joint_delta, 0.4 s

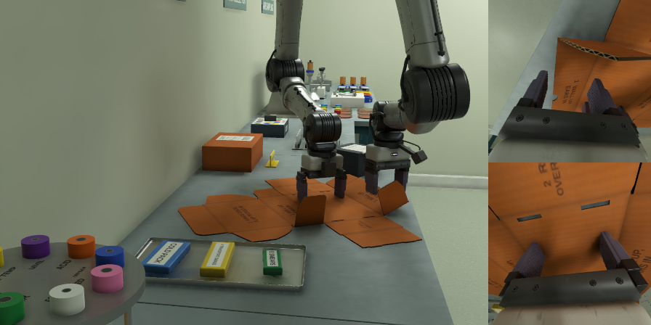R joints -3 19 -85 96 -1 -77 -5, 49 -19 15, 0 0 -100, -100 0 0, 94. L joints 1 29 -110 107 -9 -80 19, -69 91 53, 0 0 -100, 100 0 0, 68. Torso joints 599. Base. Camera 696 1258 432, -32 -92 -23, -95 32 0

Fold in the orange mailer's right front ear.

R501495499479499516500501 L513494510484520516489500 T499 B500500500
